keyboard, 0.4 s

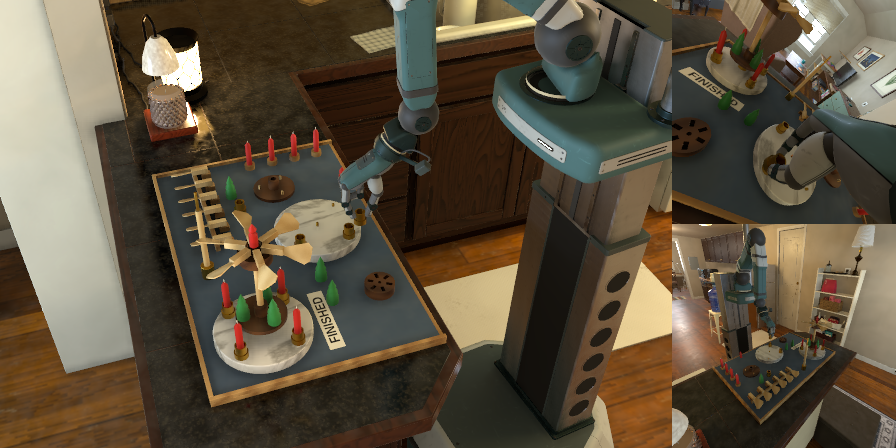R 34 984 1198, 0 100 -1, -99 0 -15, 6, tips 15 31 124, 16 60 125, 7 45 63. Base. Camera 2008, -1 65 76, 100 1 0

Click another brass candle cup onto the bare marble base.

> a36 f17 w76 e11 x6
